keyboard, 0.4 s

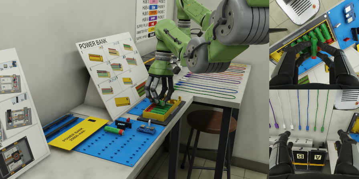R 233 276 1338, 0 100 0, -32 0 -95, 126, tips 18 -74 147, 18 74 147, -18 74 147, -18 -75 146. L 98 367 998, -8 98 -17, -82 -16 -55, 13, tips 18 14 146, 18 -15 146, -18 -14 146, -18 14 146. Base. Camera 420, 1 31 95, 100 -3 0

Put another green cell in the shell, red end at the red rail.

L> d36 f3 w51 i1 q25 j5 x13
